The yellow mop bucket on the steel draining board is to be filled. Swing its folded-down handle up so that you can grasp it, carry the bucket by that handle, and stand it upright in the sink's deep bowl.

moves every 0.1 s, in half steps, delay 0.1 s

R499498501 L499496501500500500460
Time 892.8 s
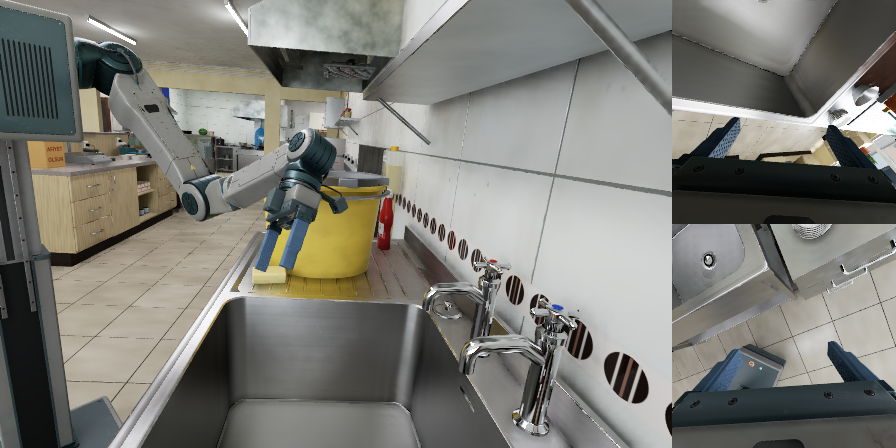C514 R393554290525596513474520406110e320536341 L476553382478583448548462421110e420540462

L492496512500500497460
L483492531502500491460
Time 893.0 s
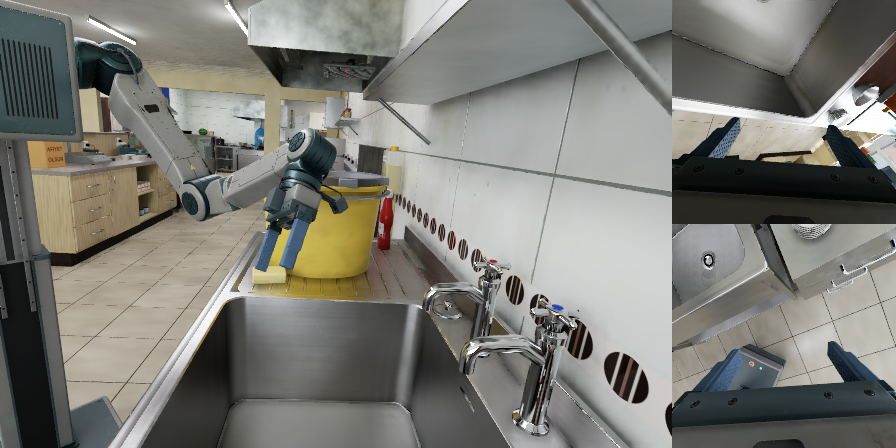C514 R393554290525596513474520406110e320536341 L476553382479583448548462421104e420540462

L468490560502502483460
L454484588503502473460
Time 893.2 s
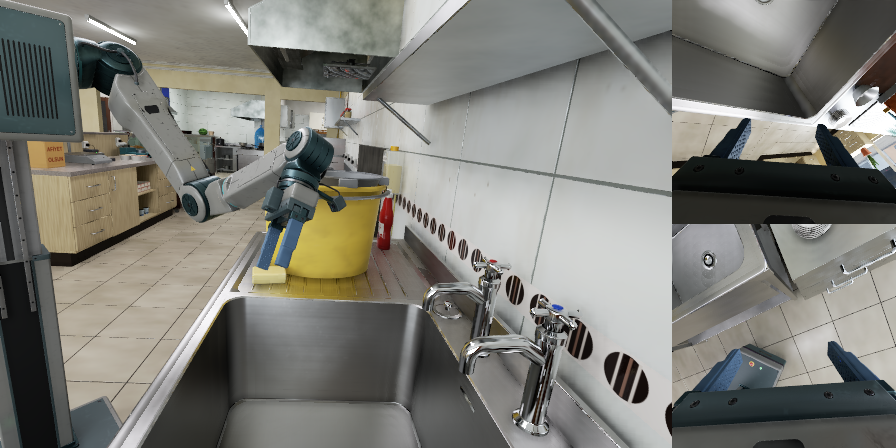C514 R393554290525596513474520406110e320536342 L474552385482584448546461420070e419543466

L444480611505502464500
L440476626505500459500
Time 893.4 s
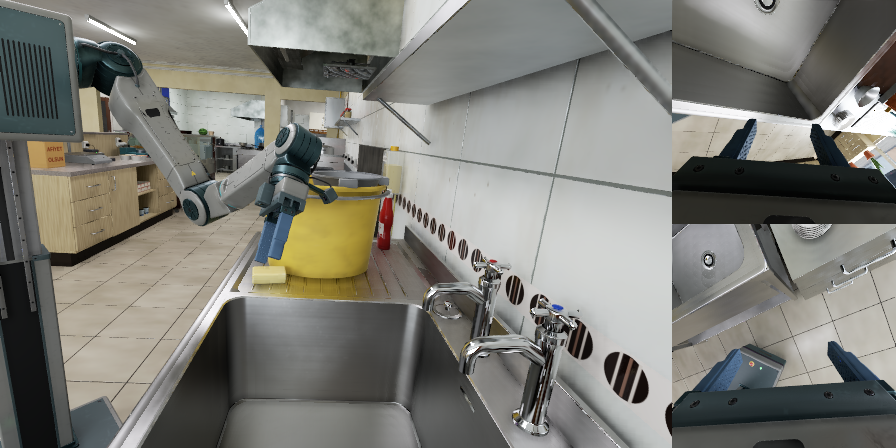C514 R393554290525596513474520406110e320536341 L470551393489585449542458420047e416547474

L441472630506500457500
L444468632506502457500
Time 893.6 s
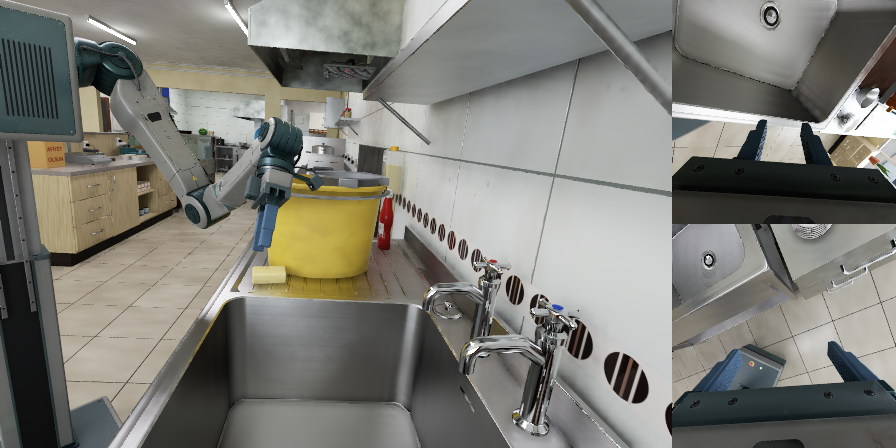C514 R393554290525596513474520406110e320536341 L465549404500587450537454419043e413551486

L453464635506504460500
L460460636508506461500
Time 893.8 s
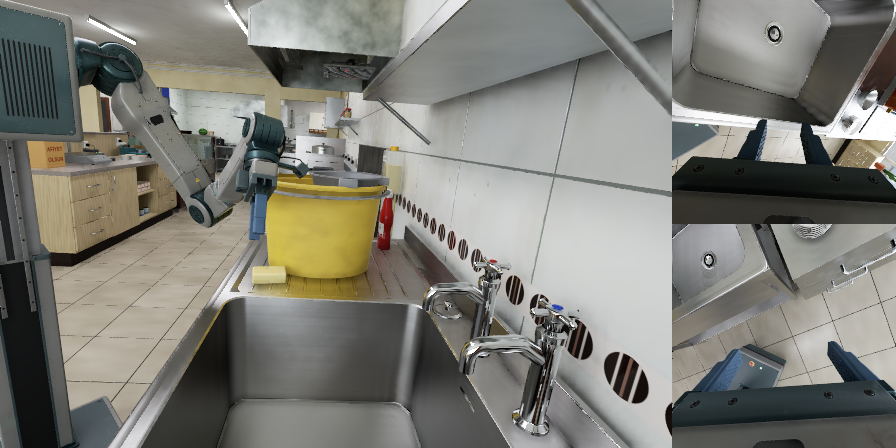C514 R393554290525596513474520406110e320536341 L461546414510587452531451418043e411552499

L472456638509508465500
L480452637512510468500
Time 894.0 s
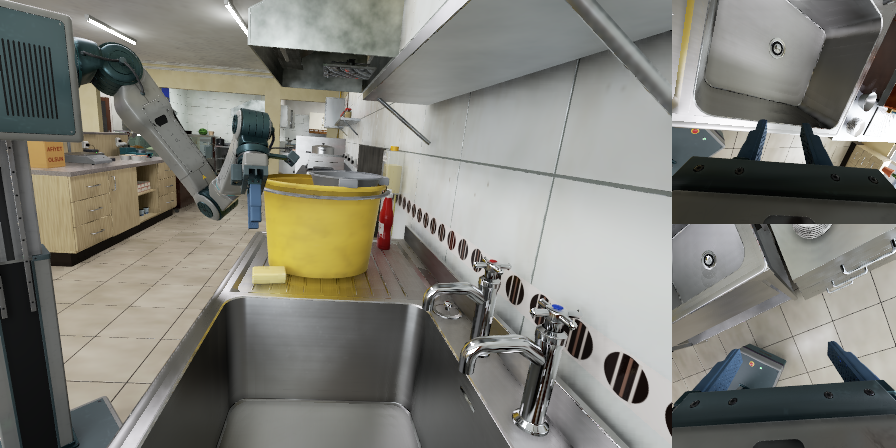C514 R393554290525596513474520406110e320536341 L459543425518587454524450417043e412547516

R496496502 L490452630515512474500
L499454616519512479500
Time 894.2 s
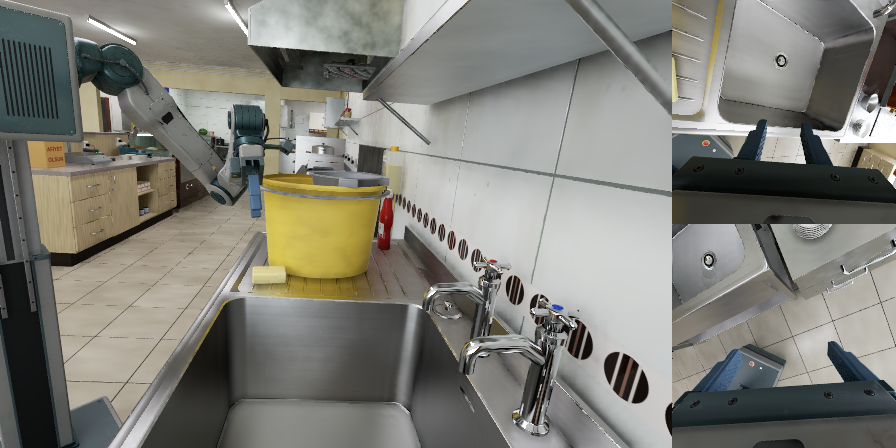C514 R393553290525596513474520406110e320536341 L458540436524587456518452414043e415536534

L506456604522512484500
L512458586521510489500
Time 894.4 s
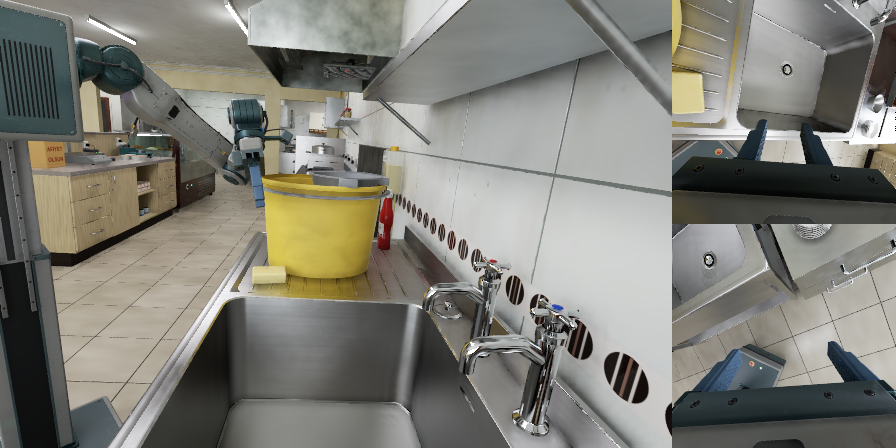C514 R393553290525596513474520406110e320536341 L459536445527588460513456411043e419521548

L514462569519508493500
L515466556518508495500
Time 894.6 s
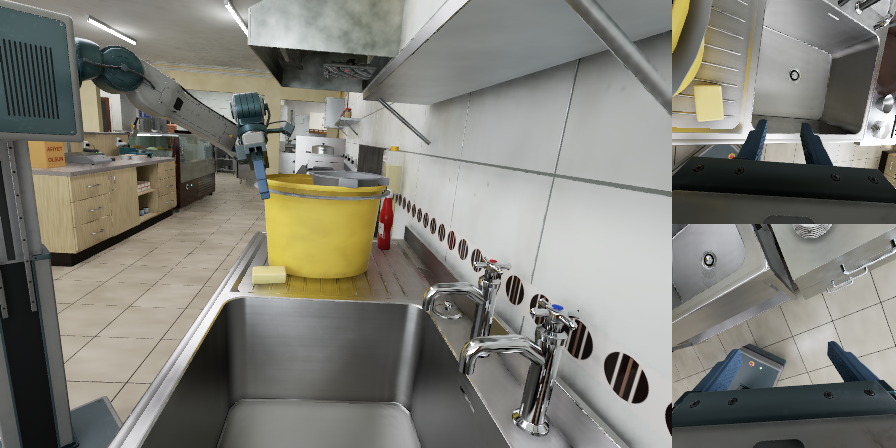C514 R393553290525596513474520406110e320536341 L460533451529589464509461409043e422504556

L516468551518508495500
L517470550518506495500e520274531
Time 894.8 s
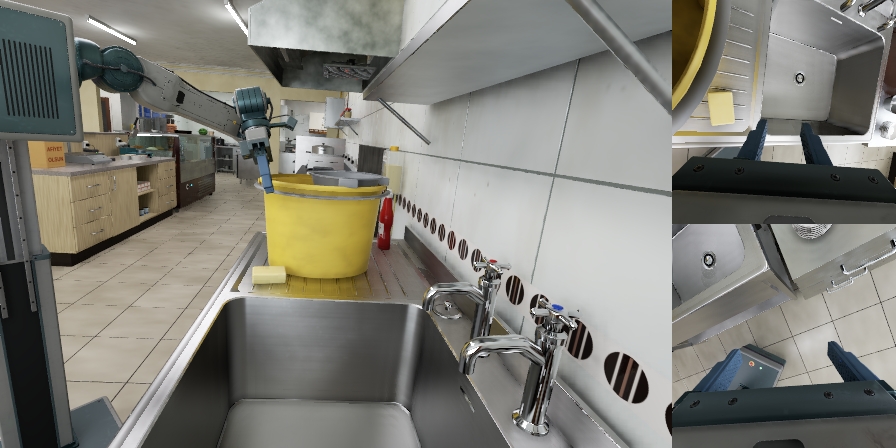C514 R393553290525596513474520406110e320536341 L461531455529590468507465407043e423492560

L518472543517504496500e527228497
L516474530518504497500
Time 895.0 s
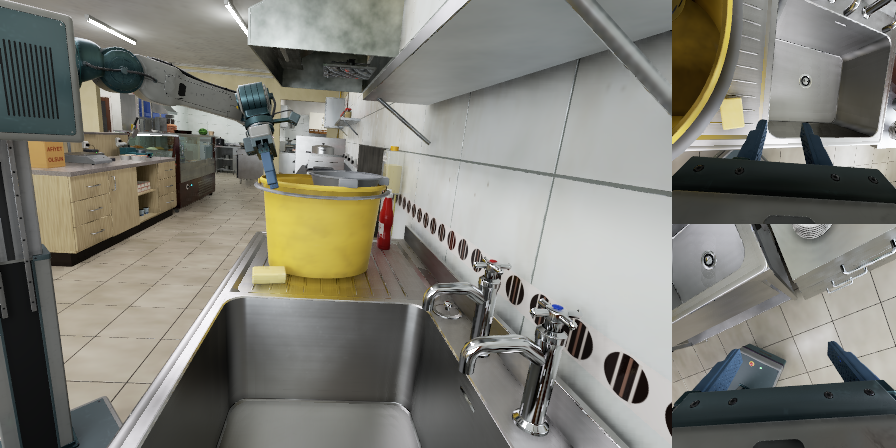C514 R393553290524596513474520406110e320536341 L463529459530591472505470405043e425471562

L516474522518504497500
R497500497 L517476517518504497500
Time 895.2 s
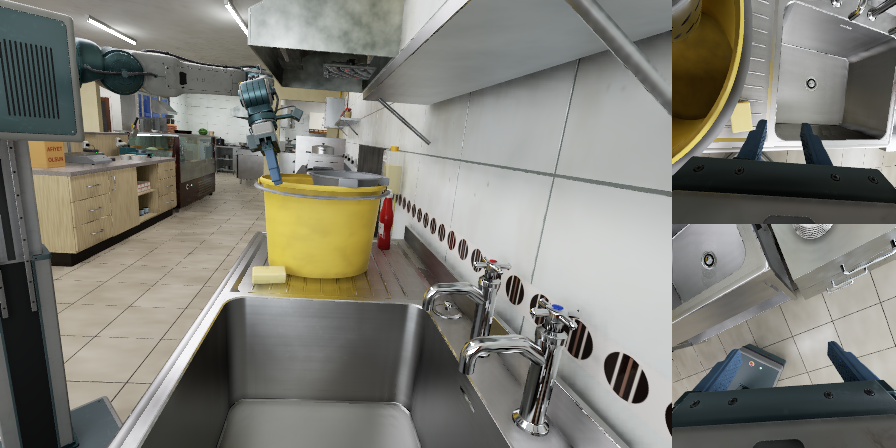C514 R393553290525596513474519406110e320536341 L465527461530592477504475403043e427452559

L520476520518502497500
L531476528525502498500
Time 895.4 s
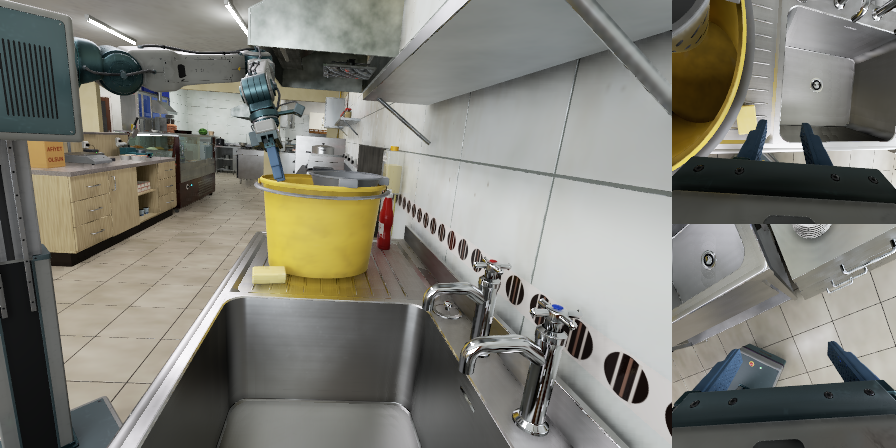C514 R392554289525596513474520406110e320536341 L467526462531593481503479402043e428444556

L540474533537502498500
L549476532545502497500
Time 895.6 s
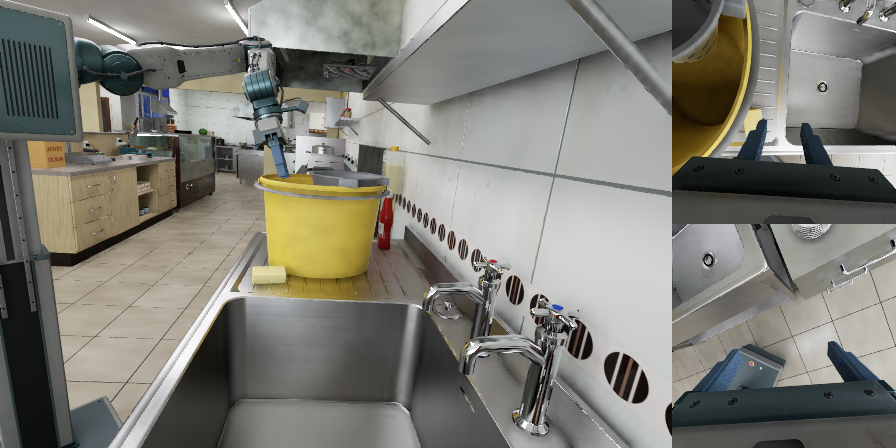C514 R393553290525596513474519406110e320536341 L470524465531594489503487401043e429433549

L551478524549500496500
L552482517551500494500
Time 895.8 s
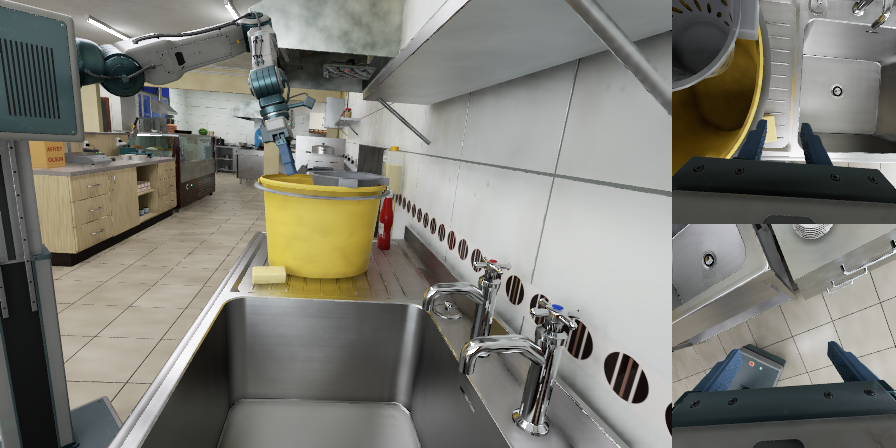C514 R393553290525596513474519405110e320536341 L474523468532595502502501400043e430419537

L555484514551500494500
L553488512549500496500
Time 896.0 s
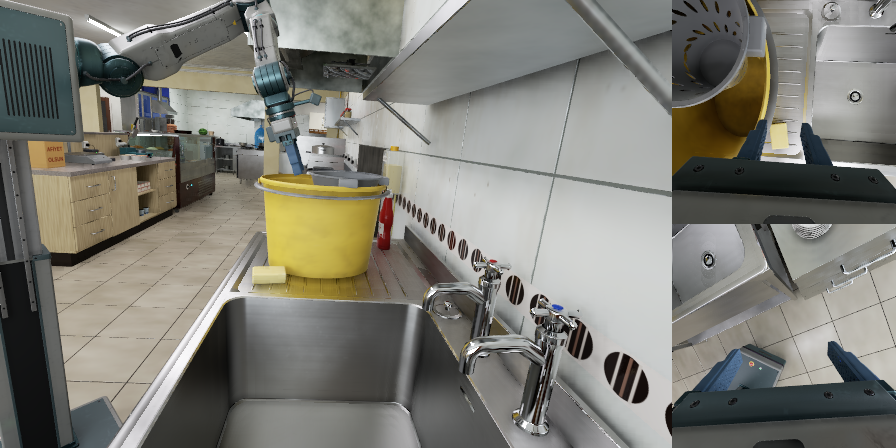C514 R393554289525596513474520406110e320536341 L479522469533593515502515401043e432410523

L550490512545498497500
L542492510537498498500
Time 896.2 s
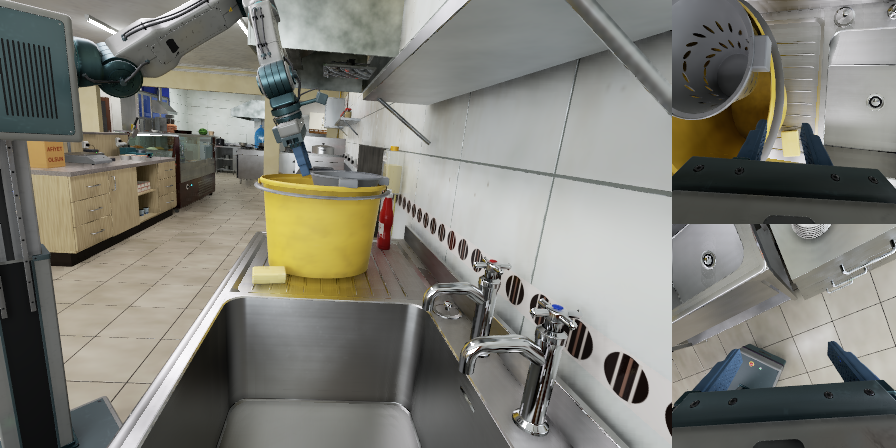C514 R393554289525596513474520406110e320536341 L483521469534590527503528404043e433406510

L530492508527498497500
L517494505515500498500
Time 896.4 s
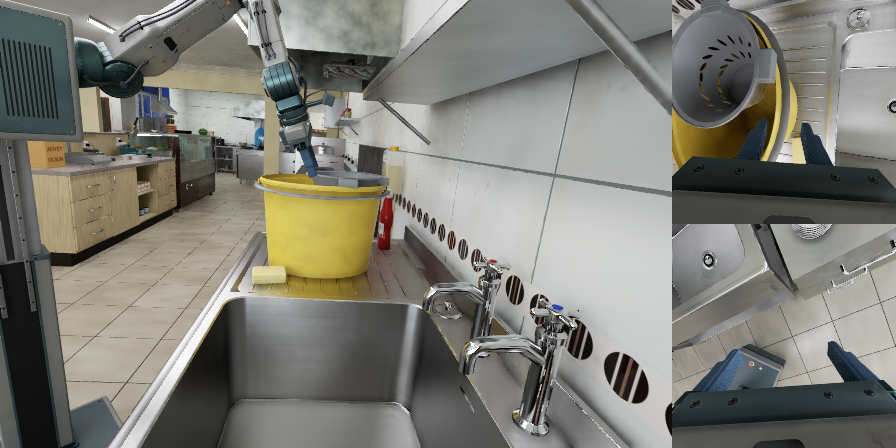C514 R393554290525596513474520406110e320536342 L487521470534587536504537407043e434405502

hold
hold
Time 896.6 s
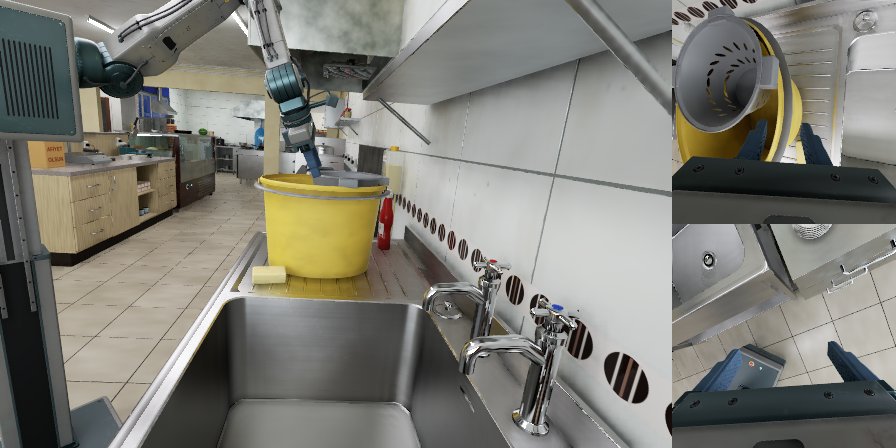C514 R393554290525596513474520406110e320536342 L488520470535586538504539408043e434405500

hold
hold
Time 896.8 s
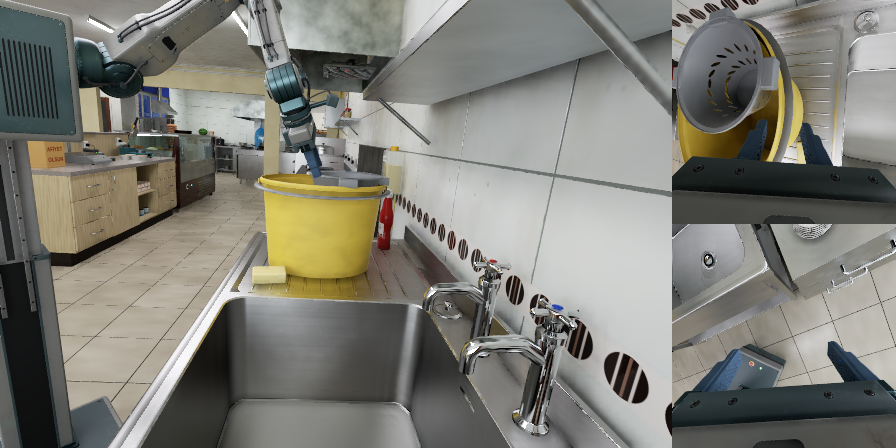C514 R393553290525596513474520406110e320536341 L488520470535586538504540408043e434405499

hold
hold
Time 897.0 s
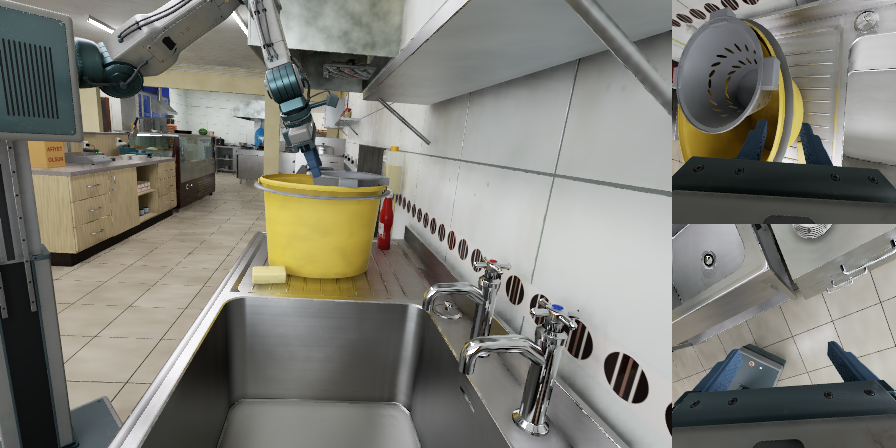C514 R393553290525596513474520406110e320536341 L488520470535586538504540408043e434405499

hold
L494494500
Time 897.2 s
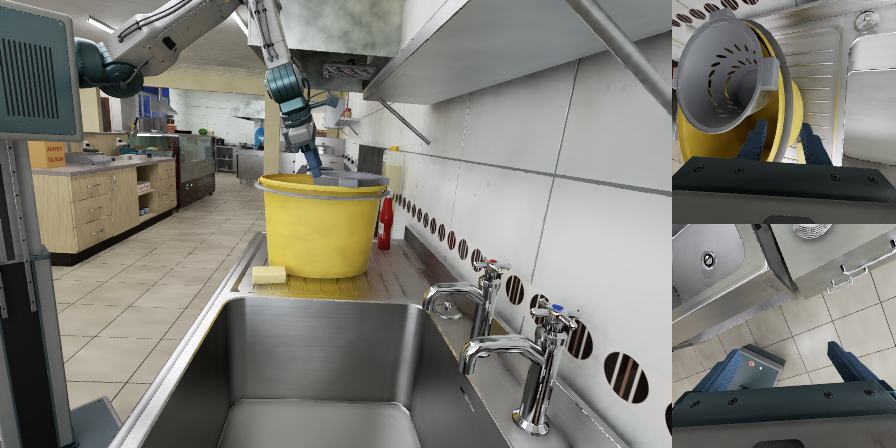C514 R393554290525596513474520406110e320536341 L488521470535586538504540408043e434405499

hold
hold
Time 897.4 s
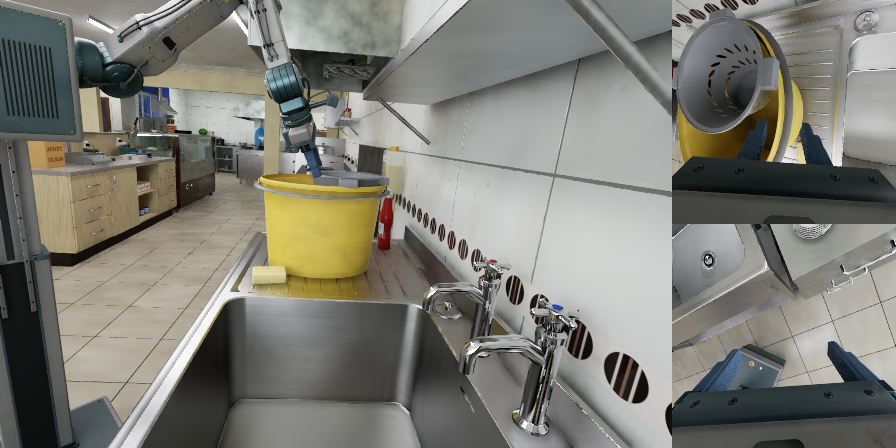C514 R393554290525596513474520406110e320536341 L488520470535586538504540408043e434405499

L494496500
hold
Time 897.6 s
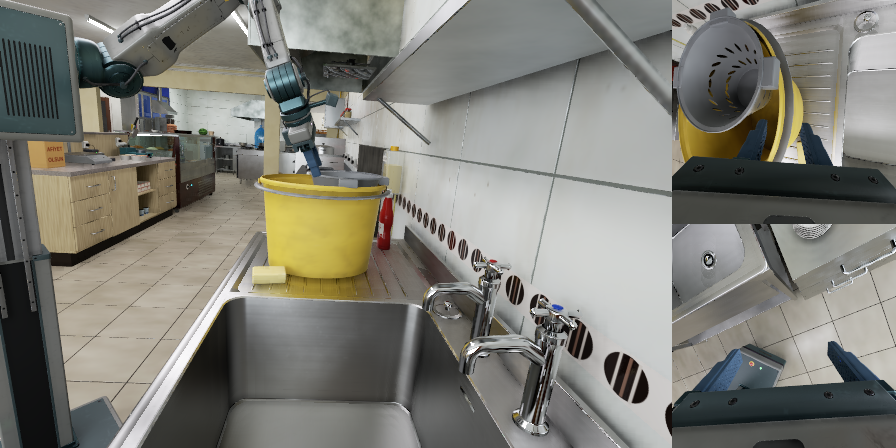C514 R393553290525596513474520406110e320536341 L487520470535586538504540408043e434405500

hold
hold
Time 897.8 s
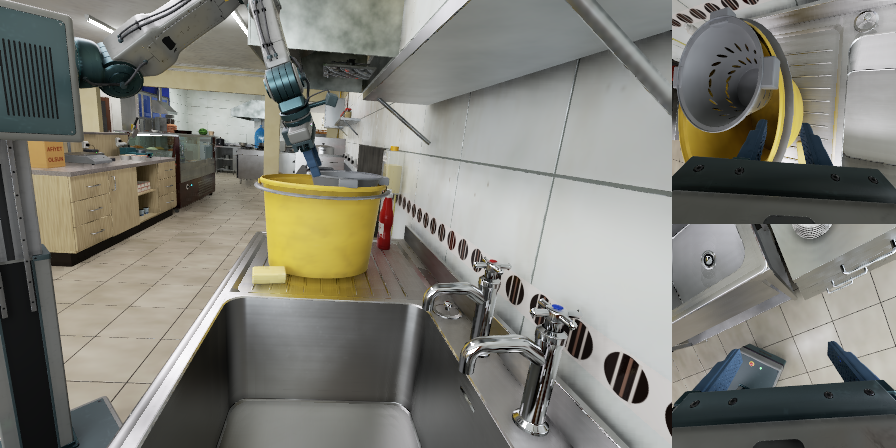C514 R393554290525596513474520406110e320536341 L487520470535586538504540408043e434405499

L496506504
L498516509
